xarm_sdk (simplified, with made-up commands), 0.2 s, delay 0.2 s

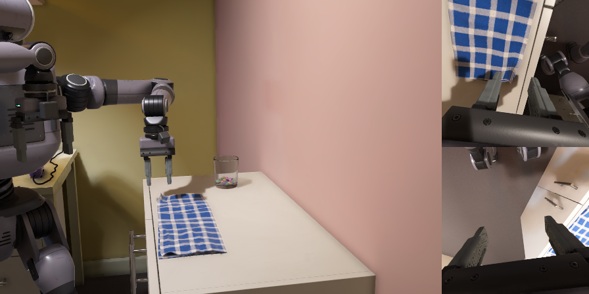R 341 23 1004, 0 0 -100, 0 100 0, 94. L 313 353 867, 4 -2 -100, -57 -82 -1, 45. Camera 1301 -401 1207, -69 70 -20, 72 70 -1
right.set_servo_cartesian([340.9, 22.9, 1004.1, 180.0, 0.0, -179.9])
right.set_gripper_position(850)
left.set_servo_cartesian([313.4, 352.9, 866.7, -179.5, -2.7, -35.1])
left.set_gripper_position(410)

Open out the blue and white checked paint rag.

right.set_servo_cartesian([340.6, 22.8, 1004.3, 180.0, 0.0, -180.0])
left.set_servo_cartesian([300.2, 364.3, 851.1, -179.6, -18.2, -35.5])
left.set_gripper_position(320)
